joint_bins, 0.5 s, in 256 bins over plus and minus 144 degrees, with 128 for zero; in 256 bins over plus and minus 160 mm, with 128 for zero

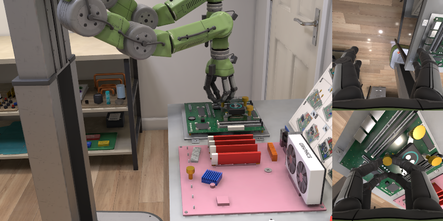R joints -37 -1 47 50 141 117 -144, 443 74 66, 1 0 -100, 78 -62 0, 16, tips 18 -16 146, 18 16 146, -18 7 143, -18 -6 143. L joints 24 -14 55 75 69 -158 142, 435 356 168, 0 0 -100, 13 -99 0, 126, tips 18 74 147, 18 -74 147, -18 -74 147, -18 74 147. Torso joints 784. Base. Camera 368 -1186 588, -8 91 -41, 100 7 -4

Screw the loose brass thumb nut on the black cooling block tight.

126 131 121 134 127 129 184 5 127 122 130 128 136 131 128 135 131 128 121 131 128 128 128 128 128 128 128 255 128 128 128 128 128 128 128 128 128 128 128 128 128 128 128 128
